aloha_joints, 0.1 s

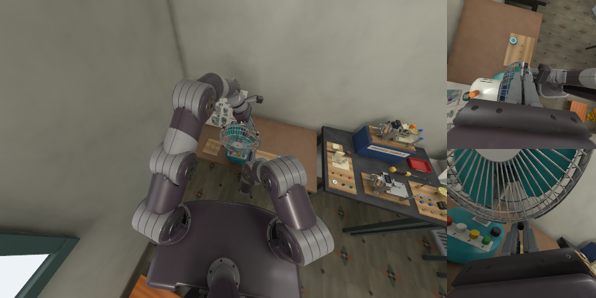R joints -27 63 75 44 35 -92 136, 502 -107 120, 99 -14 2, -11 -70 71, 12. L joints -17 50 -7 81 -144 -56 -103, 521 -68 339, -6 -49 -87, -99 16 -3, 8. Torso joints 793. Base. Camera 8 8 896, 55 7 -83, 12 -99 0
[-0.298, 0.865, -0.125, 1.417, -2.515, -0.985, -1.797, 0.09, -0.470, 1.095, 1.311, 0.764, 0.610, -1.609, 2.373, 0.13, 0.793, 0.000, 0.000, 0.000]

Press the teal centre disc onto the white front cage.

[-0.299, 0.871, -0.123, 1.414, -2.521, -0.991, -1.780, 0.00, -0.482, 1.083, 1.318, 0.772, 0.624, -1.610, 2.379, 0.00, 0.793, 0.000, 0.000, 0.000]
